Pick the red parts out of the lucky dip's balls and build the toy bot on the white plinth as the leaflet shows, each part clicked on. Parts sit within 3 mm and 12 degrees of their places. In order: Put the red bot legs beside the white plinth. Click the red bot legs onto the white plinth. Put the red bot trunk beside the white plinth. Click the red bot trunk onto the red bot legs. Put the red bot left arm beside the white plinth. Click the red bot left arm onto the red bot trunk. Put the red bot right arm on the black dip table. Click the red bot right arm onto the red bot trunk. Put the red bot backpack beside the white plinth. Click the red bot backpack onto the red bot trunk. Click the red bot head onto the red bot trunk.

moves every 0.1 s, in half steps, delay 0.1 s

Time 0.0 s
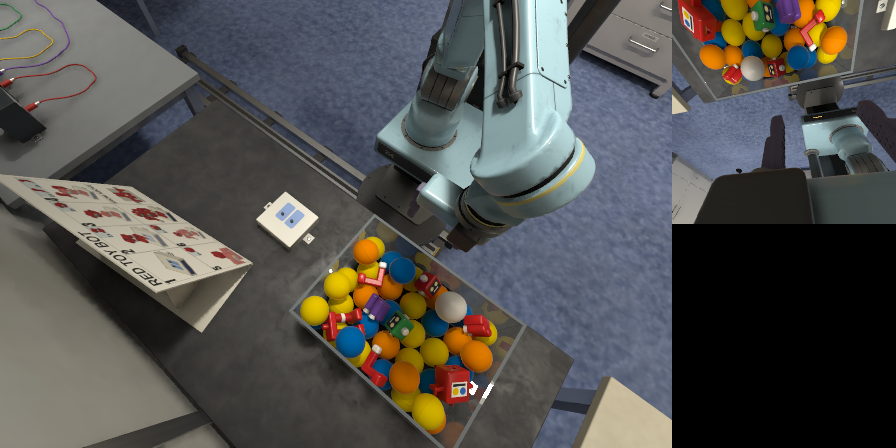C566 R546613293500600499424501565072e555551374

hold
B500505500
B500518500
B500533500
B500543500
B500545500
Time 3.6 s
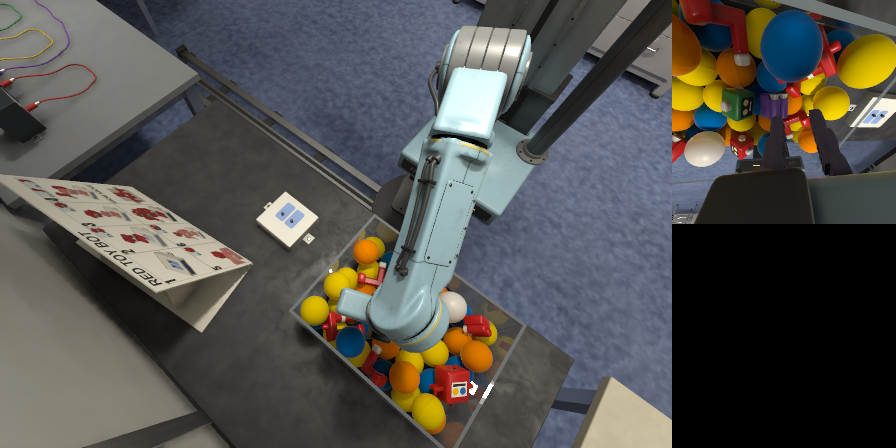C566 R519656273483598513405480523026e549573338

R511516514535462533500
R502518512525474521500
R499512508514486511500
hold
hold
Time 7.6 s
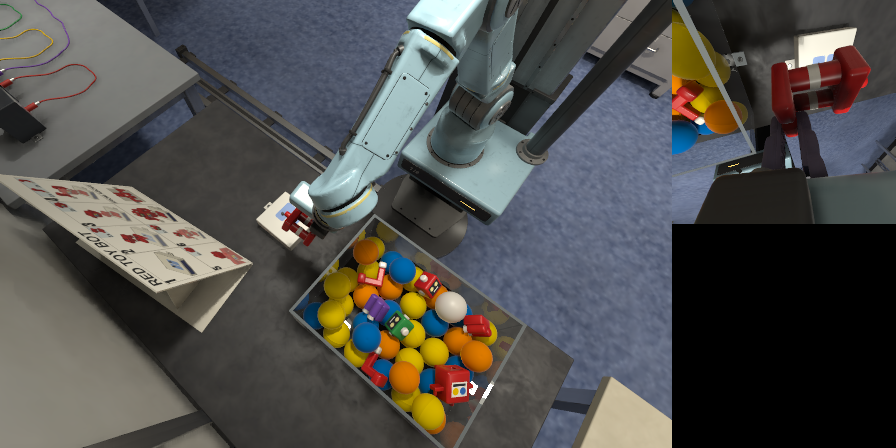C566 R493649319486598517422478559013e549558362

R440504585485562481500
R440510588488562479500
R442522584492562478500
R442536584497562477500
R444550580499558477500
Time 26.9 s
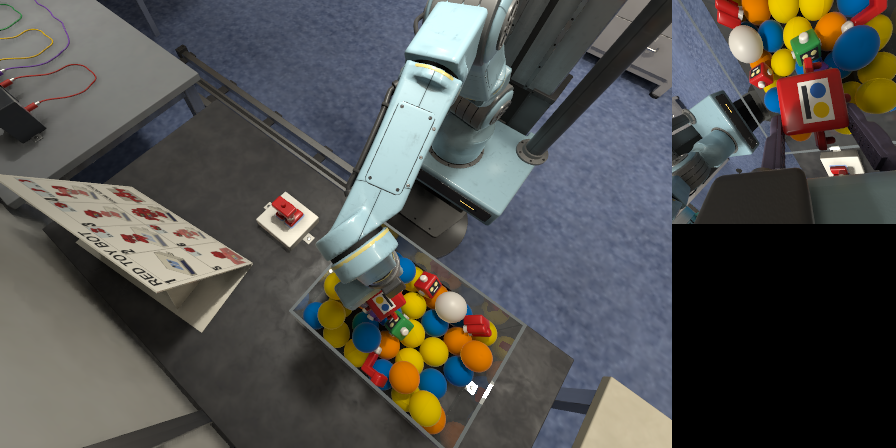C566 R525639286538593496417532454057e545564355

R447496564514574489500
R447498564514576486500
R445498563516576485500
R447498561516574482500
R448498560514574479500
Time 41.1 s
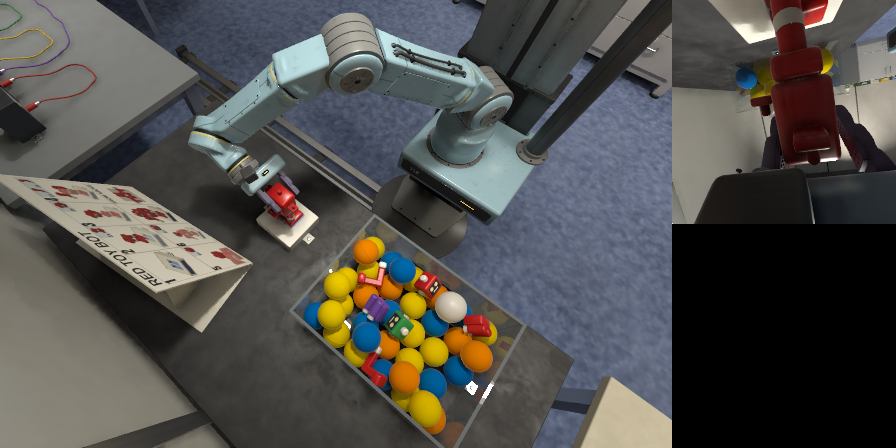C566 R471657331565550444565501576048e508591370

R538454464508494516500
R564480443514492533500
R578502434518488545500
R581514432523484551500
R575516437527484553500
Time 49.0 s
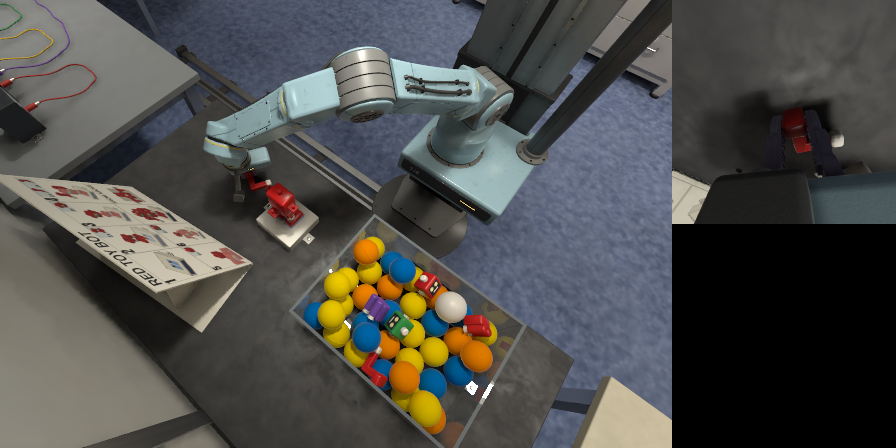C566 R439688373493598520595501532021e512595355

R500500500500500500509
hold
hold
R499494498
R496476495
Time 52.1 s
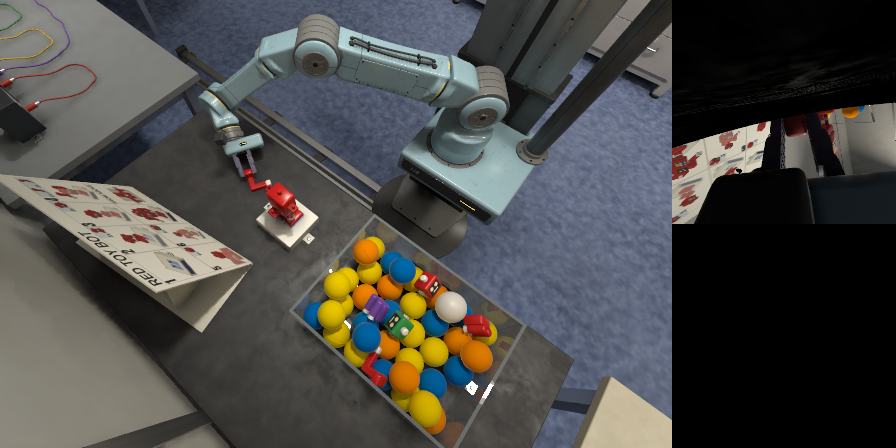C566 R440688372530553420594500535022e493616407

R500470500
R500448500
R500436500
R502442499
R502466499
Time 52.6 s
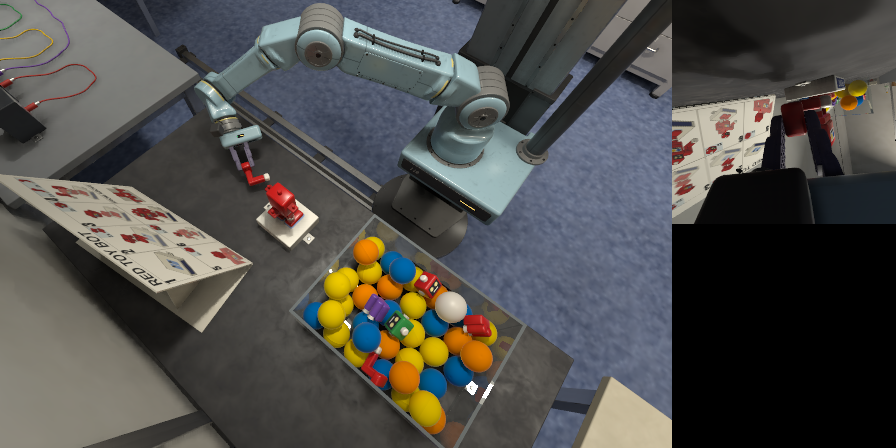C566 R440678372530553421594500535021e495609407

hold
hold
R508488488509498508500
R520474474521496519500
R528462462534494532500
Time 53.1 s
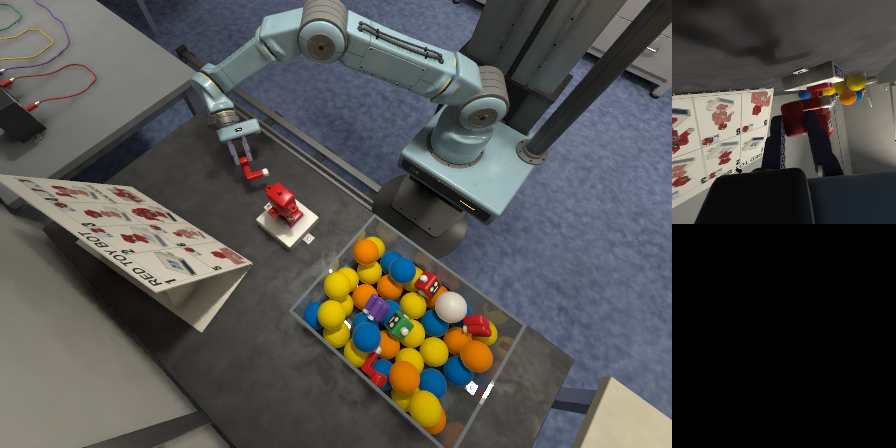C566 R440673371529555422593501536021e497604406

R530460460546492540500
R530456460555488545500
R527456463558486546500
R525458467559486544500
R523460471561484540500
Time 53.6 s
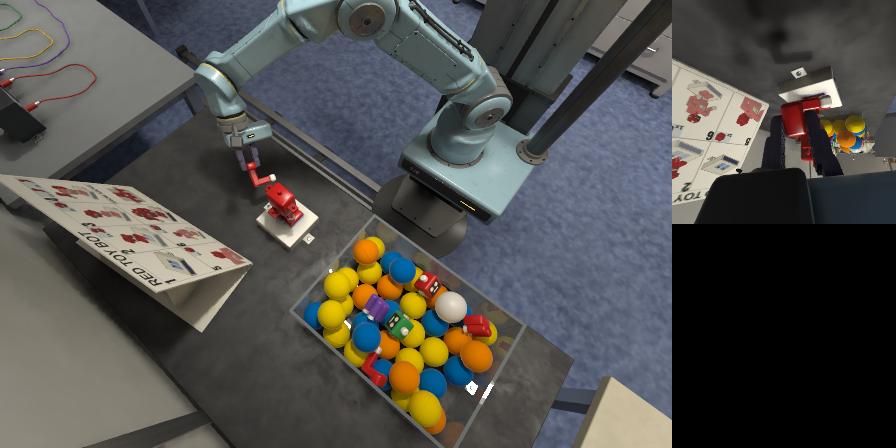C566 R448662361507589455586518548021e516576384

R523460471560484536500e579452433
R521460472558484533500e570462453
R521456472556486531500e565472450
R524452463557486529500e564482443
R525458461553488524500e556492442
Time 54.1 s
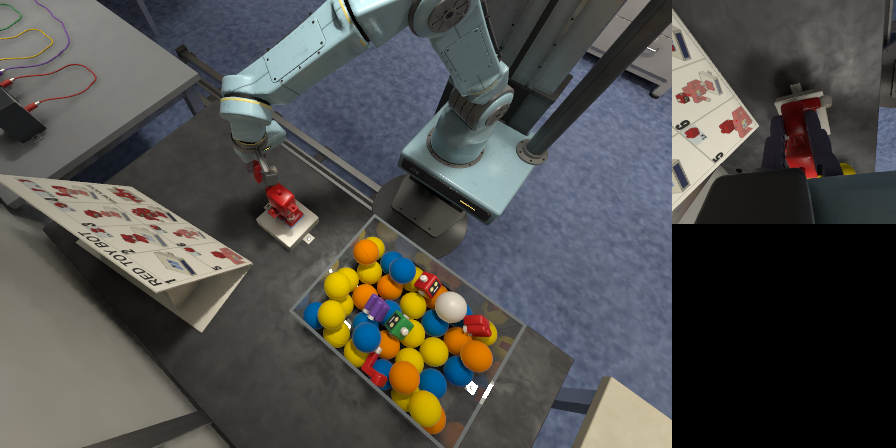C566 R454650353477597506571513569021e537563366

R522482467539492520500e540504447
R517510473526496513500e522512454
R507530487
R502534496
R500530503
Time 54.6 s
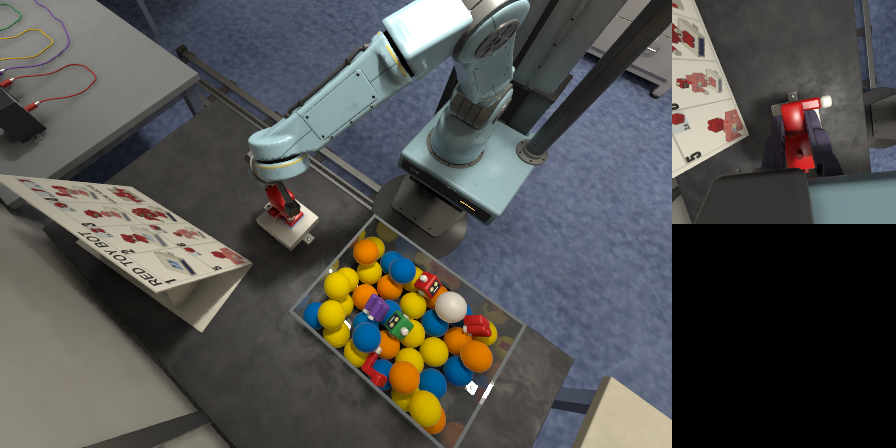C566 R460647344462586532565500576021e546564354

R500518500
R500508500
hold
hold
R499502496503500500500
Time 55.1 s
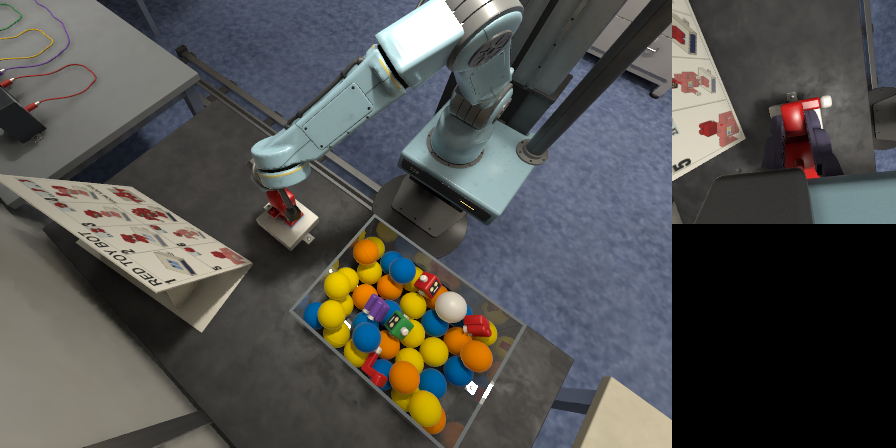C566 R460652344462587532565500576021e545565353

R498504494
R499504496
R500504497
R502508499
R500510500
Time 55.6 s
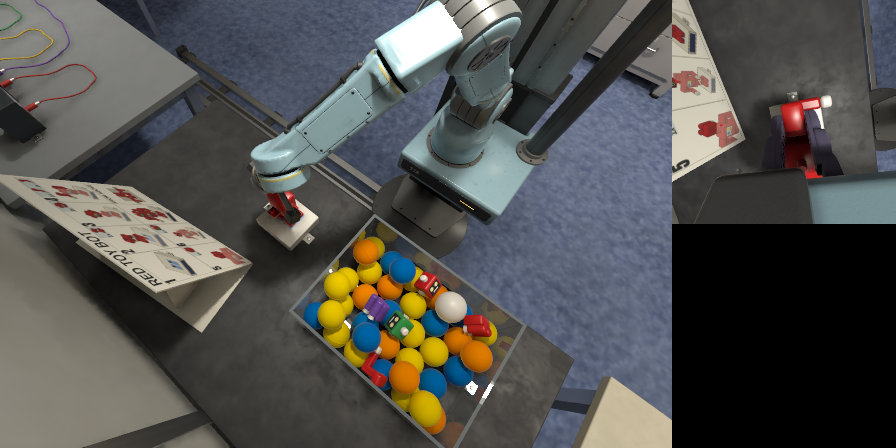C566 R459653344462586533565499576021e545566351

R498508501
R498510501
R498512501
hold
hold
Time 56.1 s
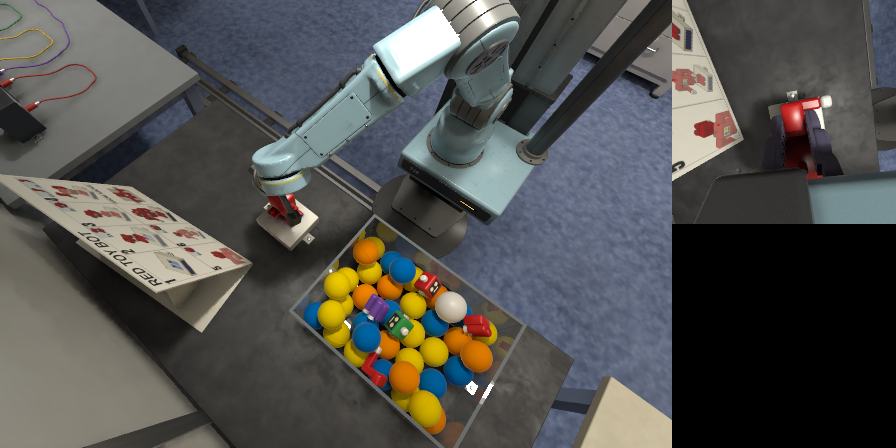C566 R460655343462586533565499576021e544567351

hold
R498506501
R498512501
R498512501
R497514500
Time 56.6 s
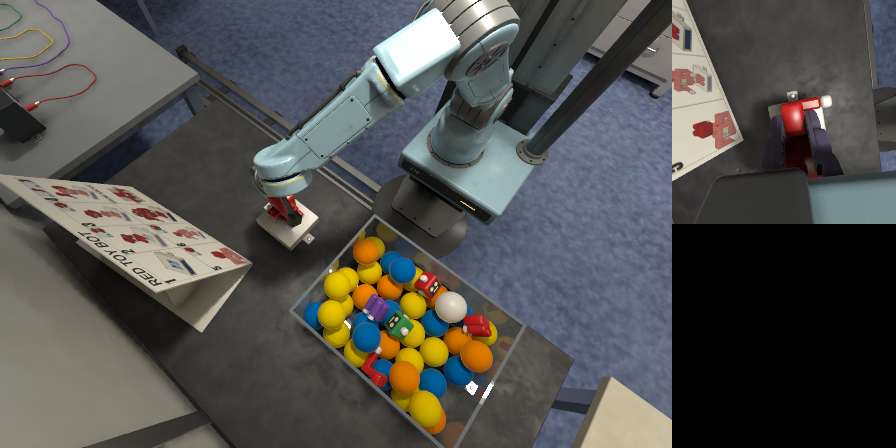C566 R460655343461586533565500576021e544567350

hold
hold
R497508500
R497502500
R498500501
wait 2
R497500500499498498510
R497500500499498498509
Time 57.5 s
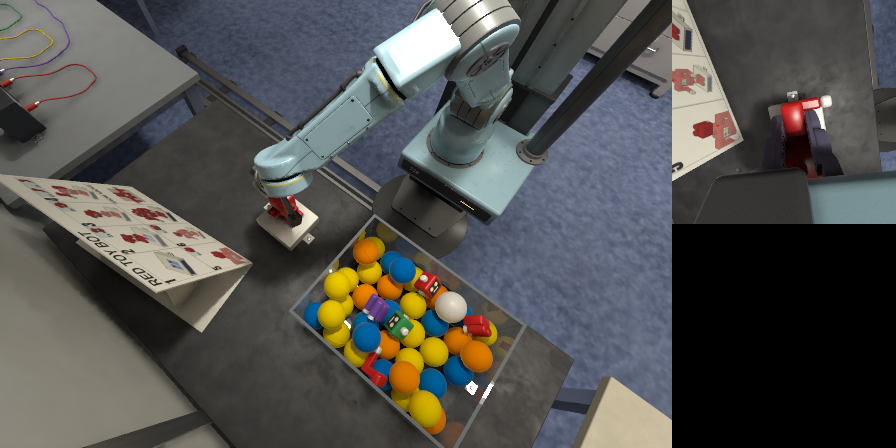C566 R460655343461586534565500576021e544567350

hold
hold
hold
hold
R505480496501502502500
R511460486502500499497
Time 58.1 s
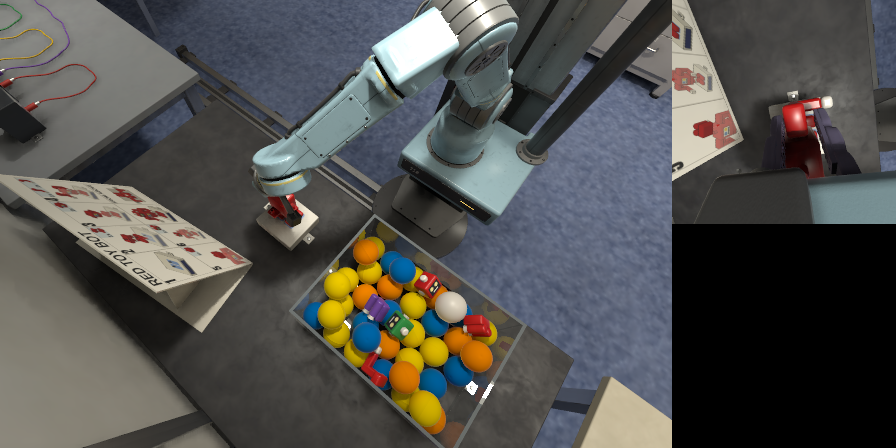C566 R459655343462586533564500576030e544567351

R527452463499492493500
R541456443494484487500
R558466422491470479500
R569476408489460473500
R573486399484452471500
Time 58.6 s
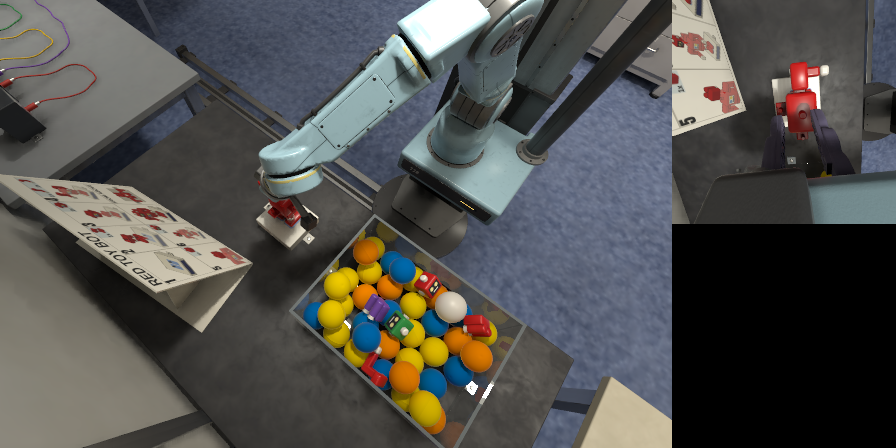C566 R469644331466591525554497584027e550562354

R573490399480446470500
R571494403477444472500
R571498403474442475500
R572500405470438478500
R571502406468438482500
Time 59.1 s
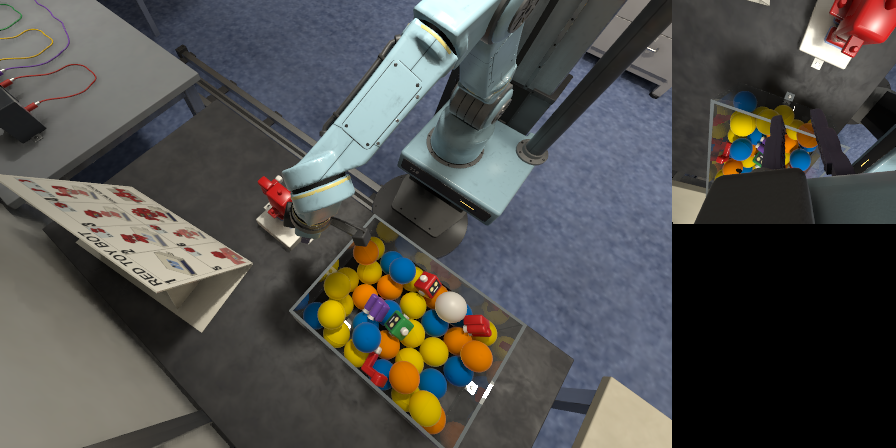C566 R489642304486599496507505600027e551559358

R569504405466442487500
R571506403464444491500
R573510402462444495500e461518503
R573516402462448498500
R568522403463456499500
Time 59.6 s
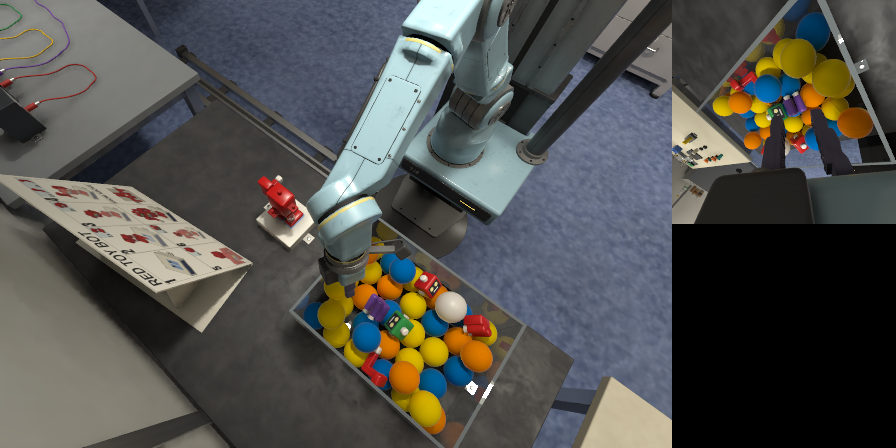C566 R508643278508593463456536582027e544562360

R565528409467466501500
R547532431478478502500
R527534454487488503500
R511524478493494501500
R502510493
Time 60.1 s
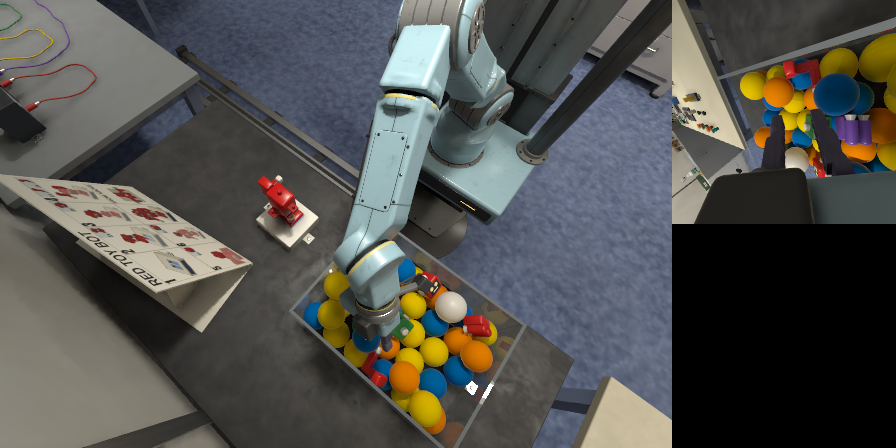C566 R523650257520582446436552556027e536570354

hold
hold
R494518479501502502500
R489534458504504505500
R494550448505504506500
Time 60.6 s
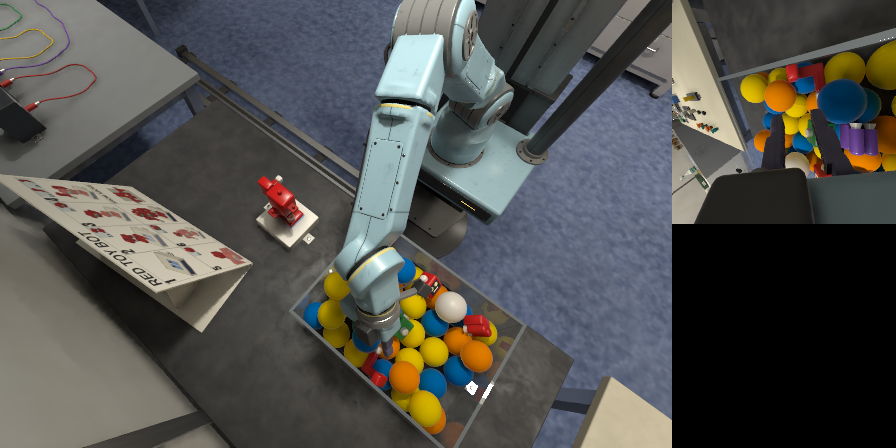C566 R523652255520582445435552555027e535573352

R501552458505502506500
R505548468
R505538475
R505526483
R504520489500502500473
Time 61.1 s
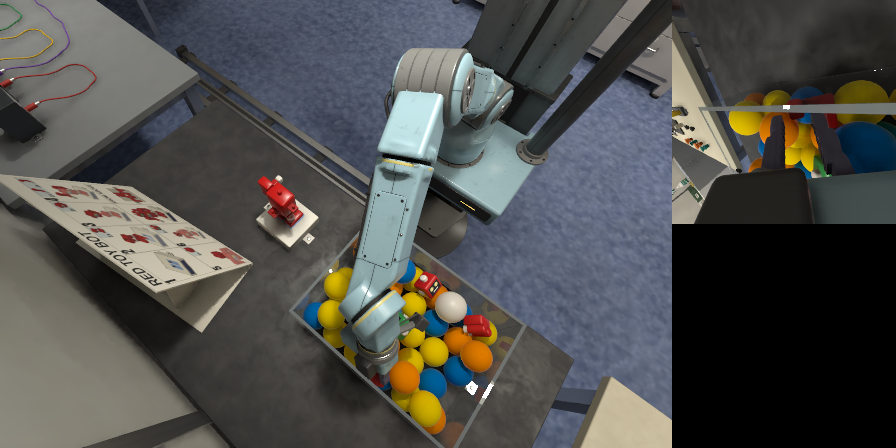C566 R523665244516584448434548558027e536582339

R497510497
R495506504
R495504504
R498500501
R506488498
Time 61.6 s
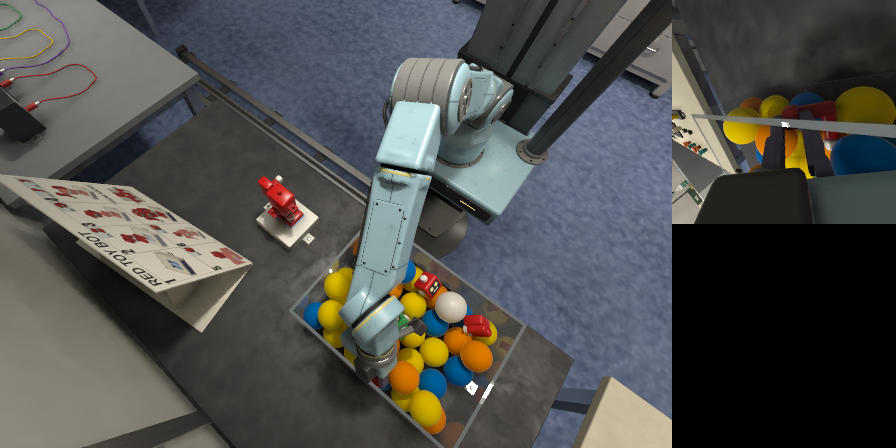C566 R522668243515584448435548558016e535584338

R512472498
R515450503
R513434507
R510424512
R507424515
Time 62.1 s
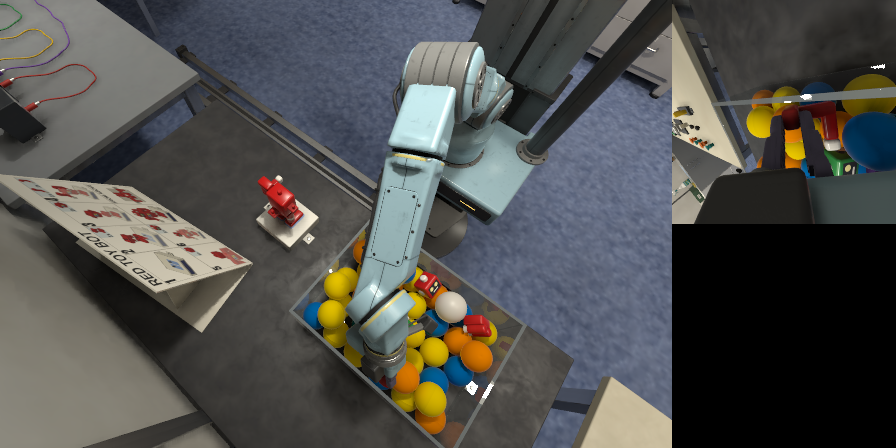C566 R525658244515584448435548558016e539578340

R503436513
R502452512
R499474506
hold
hold
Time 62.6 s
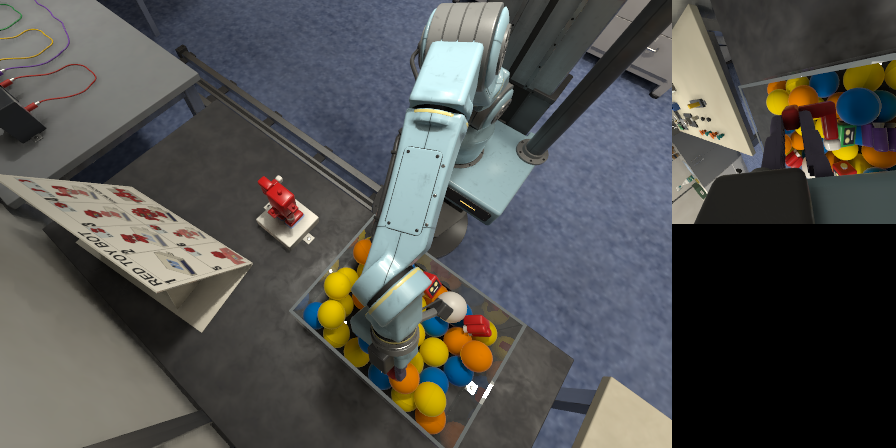C566 R526643247515584448435548558016e544570346

hold
R493484513503506497500
R481470531508514491500
R461474560513522484500
R443488585516530479500
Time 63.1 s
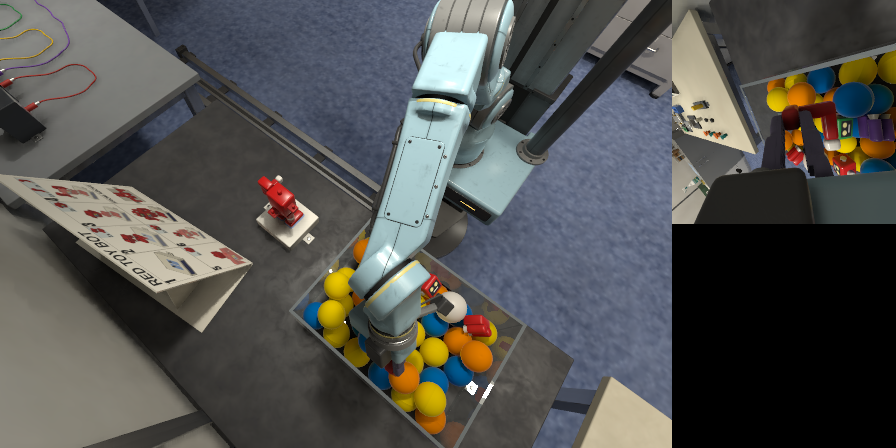C566 R524639250515585449439548563016e544568348

R434498600518538475500
R436500601521542475500
R436502601525548474500
R436502599527550473500
R437502597528552472500
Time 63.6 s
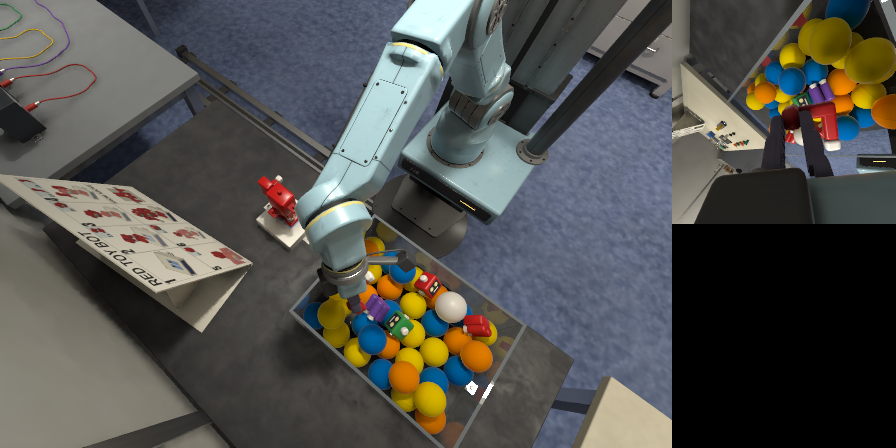C566 R507638276518589459478544587016e543563359

R438502595530554473500
R438502595532558476500
R439502593534558478500
R441502592532560479500e477508513
R439502593533560481500
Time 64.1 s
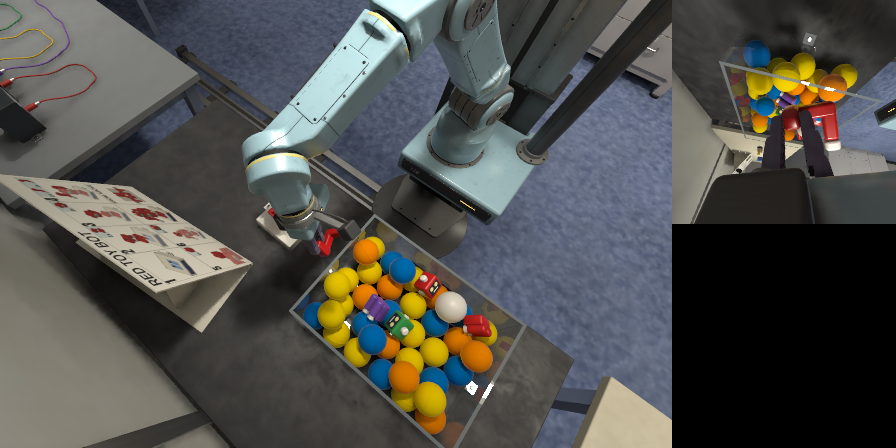C566 R490638302523594474535517592016e539563364

R441502592535560482500
R443502588534560485500
R441500589537562488500
R442500591536562491500
R441502589535562492500
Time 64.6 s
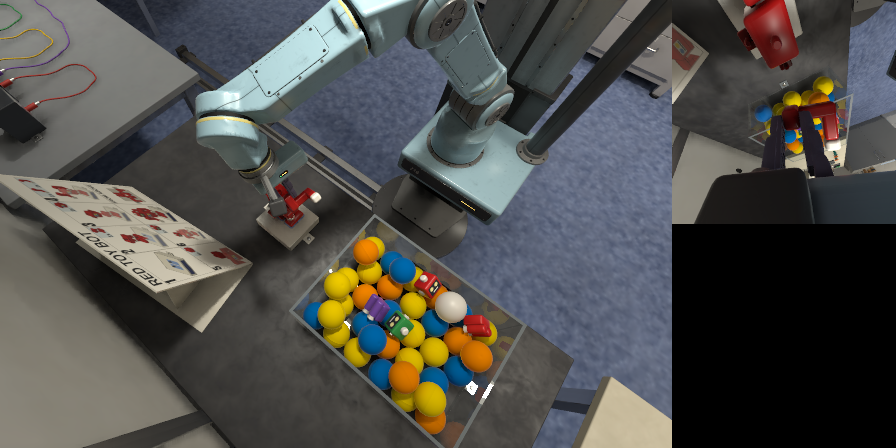C566 R474638328527596490581483557016e532567365

R441502592536560494500
R441502592537560495500
R441500592537558498500
R439500593537558501500
R438506595535558502500
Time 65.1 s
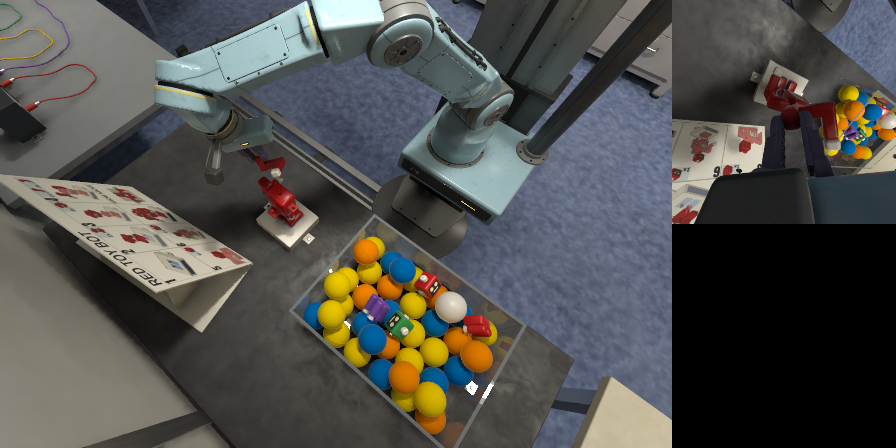C566 R458638353531595507595469495016e521576366

R443524588534554503500
R449550580535552505500
R465582555533548506500
R483606527532544508500
R495620509530542509500
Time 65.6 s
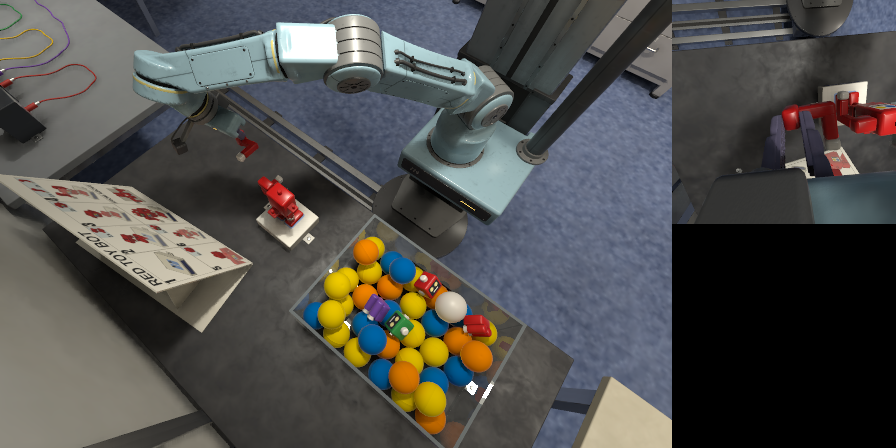C566 R444649375535592520578484440016e508593368

R500620503526536510500
R501606502519526508500
R502590499511516504500e487544487
R502562499504508502500
R500540500501502502500
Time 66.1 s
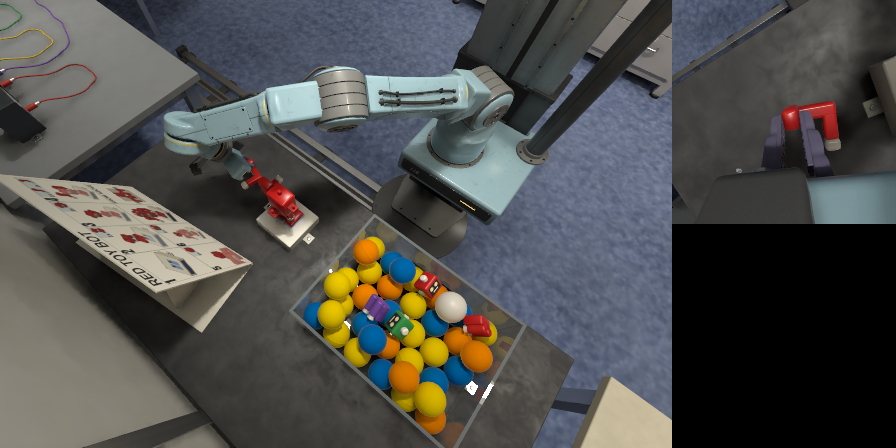C566 R443678376536589529557504418016e503608361

R500524497
R500514500
R500506500
hold
R500502500
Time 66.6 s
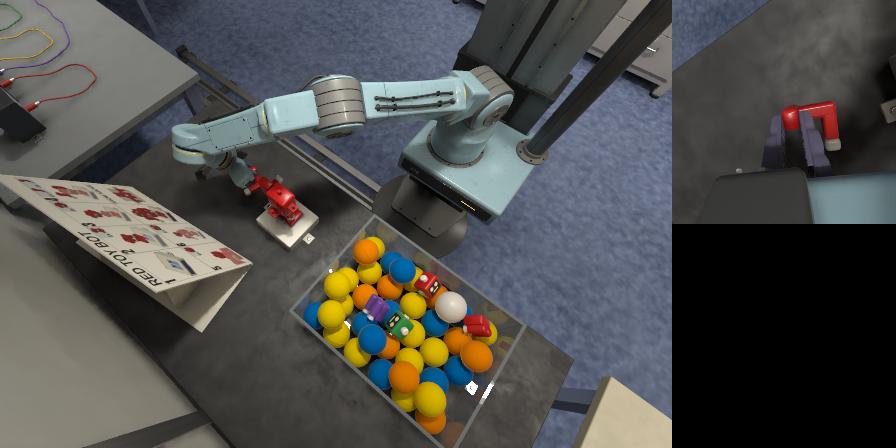C566 R443685376536589529557504418016e502611360

hold
R500502500500500500510
R500502500500500500509
hold
hold
R500496500
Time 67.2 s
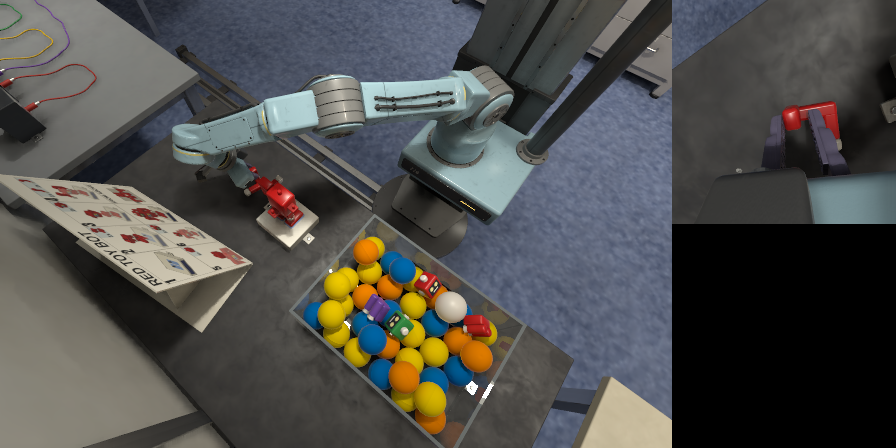C566 R443685376536589529557504418025e502612360

R494480499
R490462500499498498500
R489460499483488495500
R492470496466476489500
R492484499450466486500
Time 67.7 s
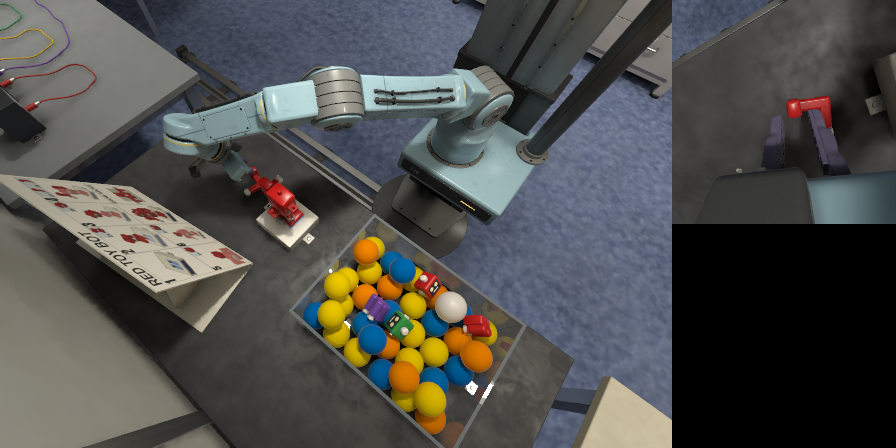C566 R441678376536590524562496422025e502609363

R491496502440458487500
R493498504433454490500
R494498502431454494507
R494500502432456499500
R494502502431456504500
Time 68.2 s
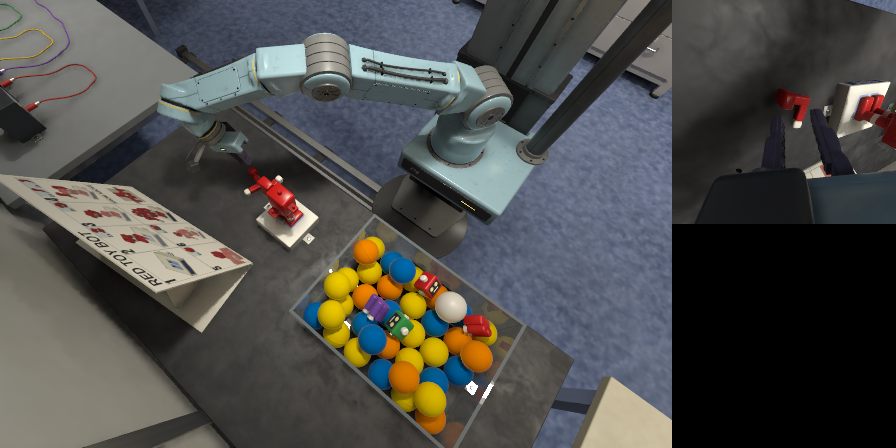C566 R440677377543589487583455468031e497608381

R494500502429458508500
R495500504429460511500
R494500505430462516500
R494498505431466520500
R494500505434470523500
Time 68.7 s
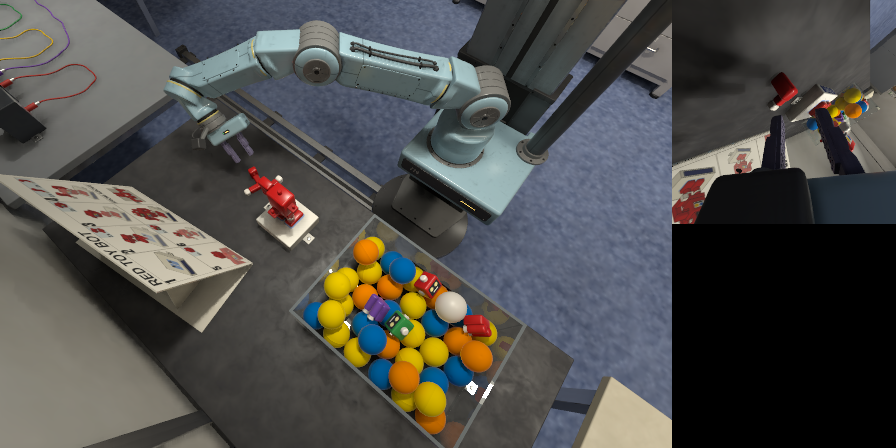C566 R438677378547573450588465531032e493615400

R492500506438474522500
R496502501451480519500
R502506496467488514500
R503504495484494508500
R502502499494498502500
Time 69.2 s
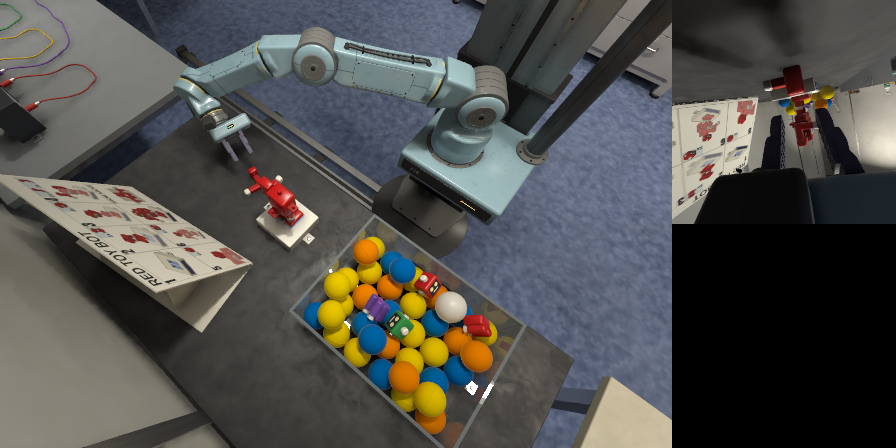C566 R437677378548553430583500556032e491625412

R500500500
hold
R502504499
R505526496
R508546491
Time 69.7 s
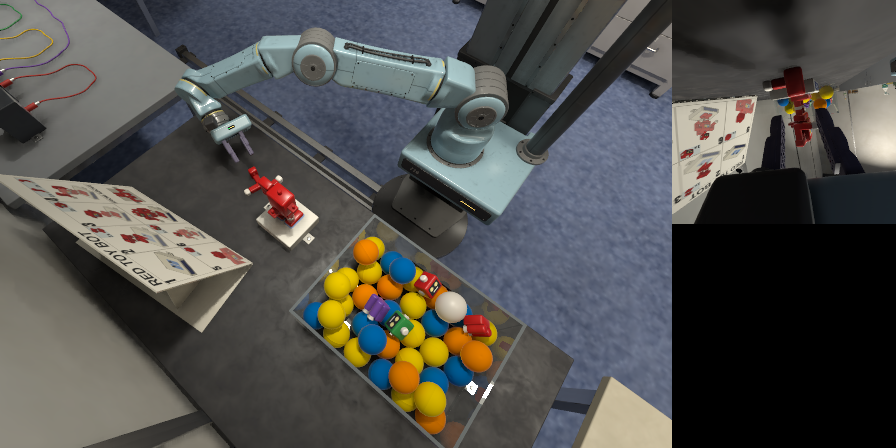C566 R438678378548553430582501557032e491626412

R513544481
R517526476500498500500
R516516479
R511512486500500500468
R509504495
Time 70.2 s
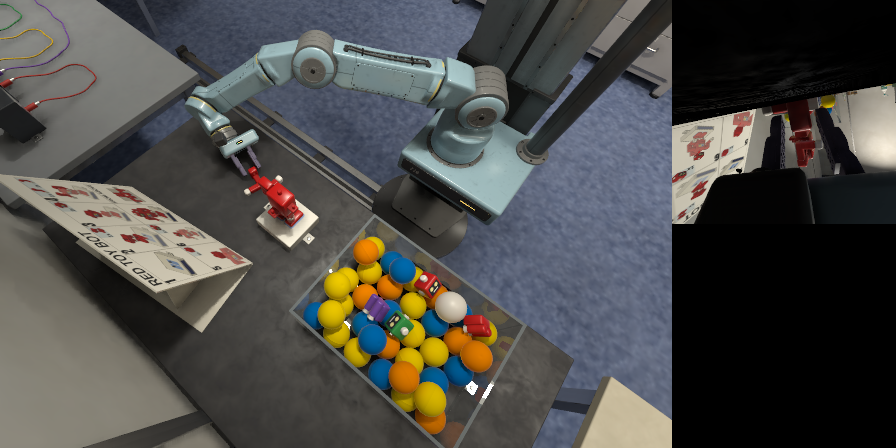C566 R441687373548553430582501557032e491626411

R510502502
hold
R501496502
R500476500
R500452500
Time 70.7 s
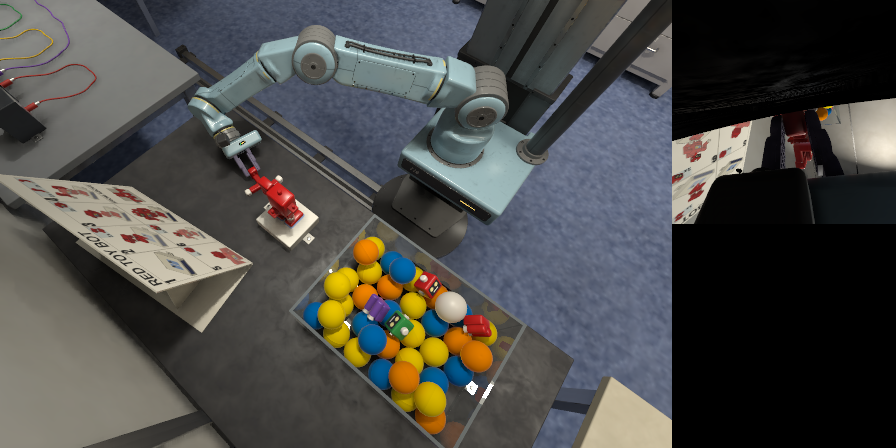C566 R443687373548553430582501557021e491624411

R500438500
R500440500
R500462500
hold
hold
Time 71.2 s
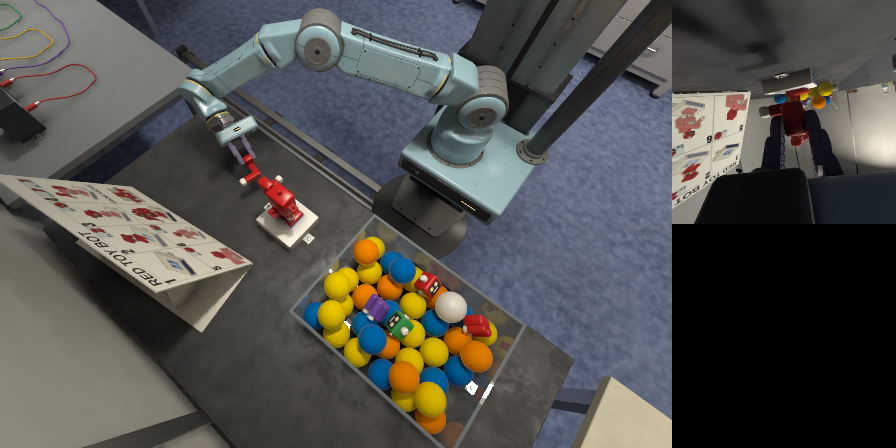C566 R443674373548553430582501557021e493615411

hold
R506476495496492511500
R511450488491482523500
R517428483483472537500
R519420479478462549500
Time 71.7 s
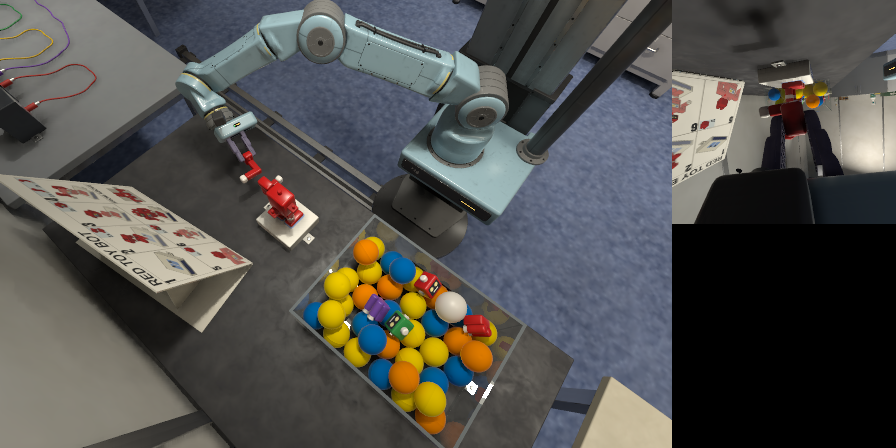C566 R444667371548555432576513564021e495610411

R520416481476454556500
R519420482474450557500
R517426483473448556500
R517428483473446556500
R516430485472444554500
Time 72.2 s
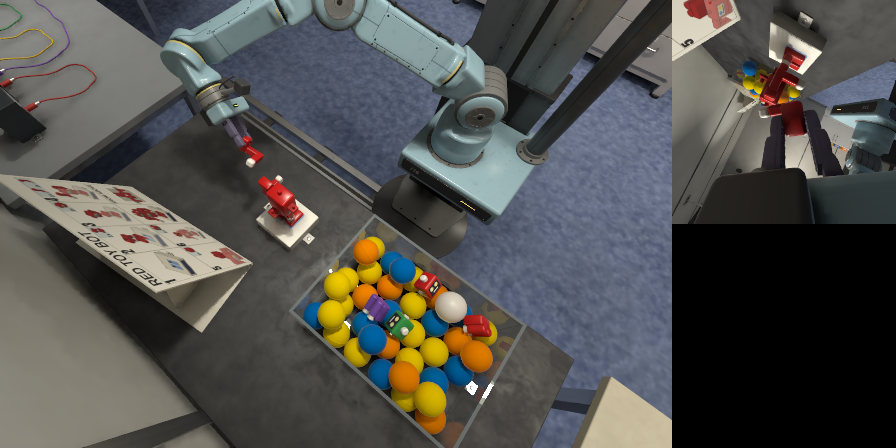C566 R449645366546564439522559578021e503593412

R516434485472442554500
R519438482473440553500e519474508
R522440477474438550500
R529448469472438548500
R537460463474438547500
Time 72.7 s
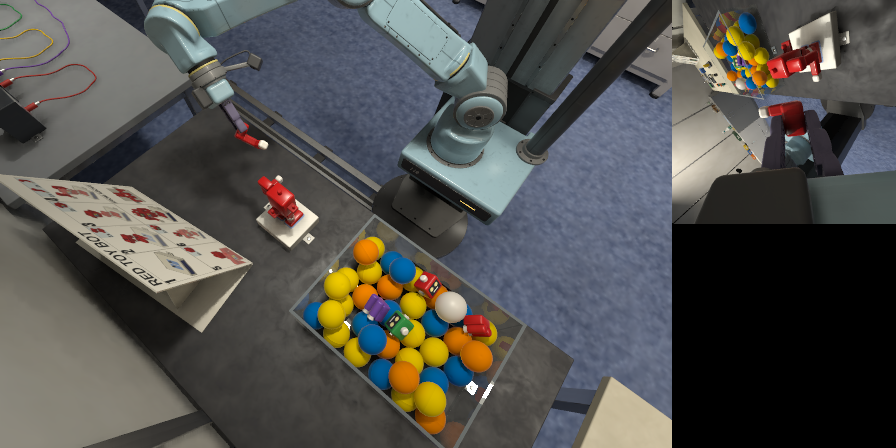C566 R455628361545572448449569551021e509585413

R543474457475436546500
R546488452474434544500
R549504450474432541500
R551514448476432540500
R550528447478432539500
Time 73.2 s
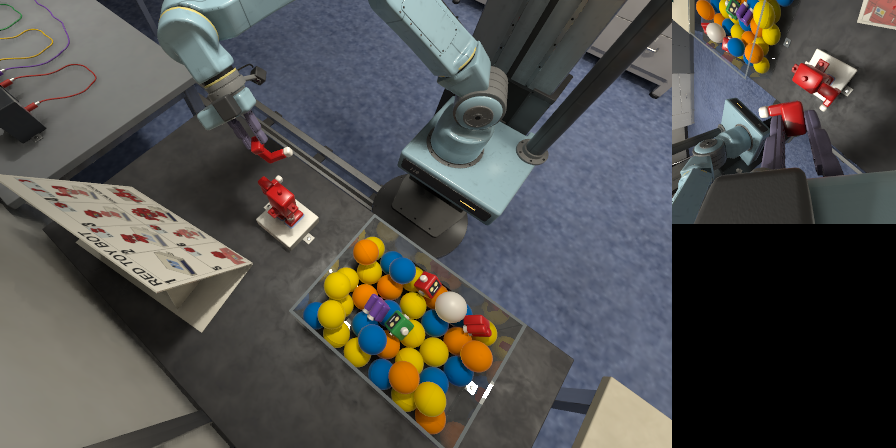C566 R467624348542580457410543490021e515577413

R549540450478432536500
R548554451478432533500
R545566453480436529500e482522500
R535572464485452523500e476528502
R522572477490470513500
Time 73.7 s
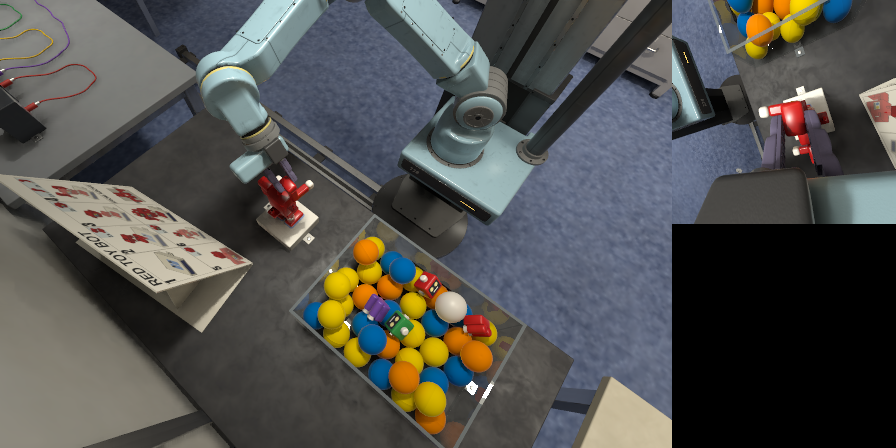C566 R480638334540585467428507431021e513578411

R510560490495486507500
R502546499
R500528503
R500520500
R500510500
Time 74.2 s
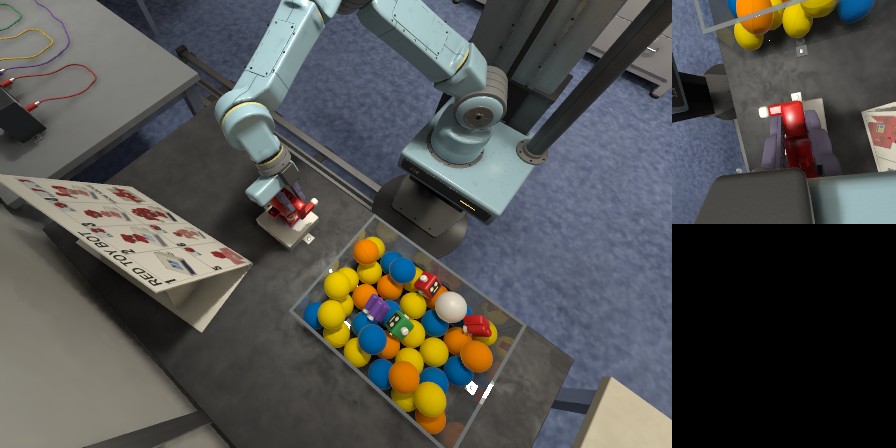C566 R482651332539586468435502424021e509584412

hold
hold
R498502501
R497506503
R497508503
R498508501
